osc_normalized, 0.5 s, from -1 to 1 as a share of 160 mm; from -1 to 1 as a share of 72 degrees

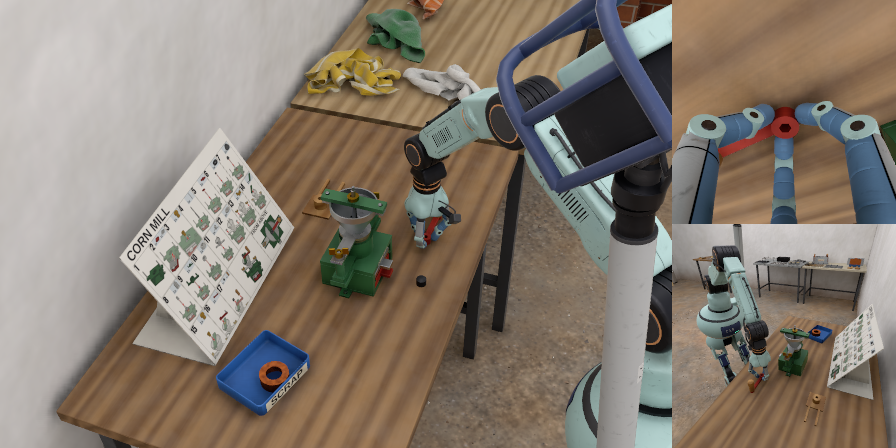R 555 -101 816, 0 -1 -100, 58 81 -1, 22, tips 0 -18 147, 17 10 147, -16 9 147. Base. Camera -318 901 2075, 56 -48 -67, -68 -73 -6

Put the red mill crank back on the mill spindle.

[0.000, 0.000, 0.018, 0.000, 0.000, 0.000, 0.95, 0.000, 0.081, -0.030, -0.077, -0.047, -0.044, 0.073, -0.045, -0.044, 0.000, 0.000, 0.000]
